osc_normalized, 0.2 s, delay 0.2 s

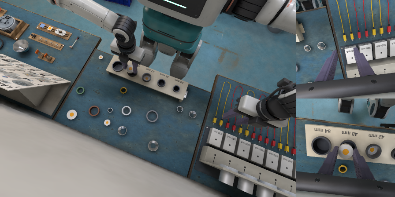R 315 -100 80, 0 -1 -100, 0 100 -1, 41. L 381 385 162, 1 0 -100, 1 100 0, 45. Base. Camera 600 97 720, -27 -8 -96, -41 91 4

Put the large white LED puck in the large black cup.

[-0.002, 0.002, -0.003, 0.000, 0.000, 0.000, 0.46, 0.000, 0.000, 0.000, 0.000, 0.000, 0.000, 0.30, 0.000, 0.000, 0.000]
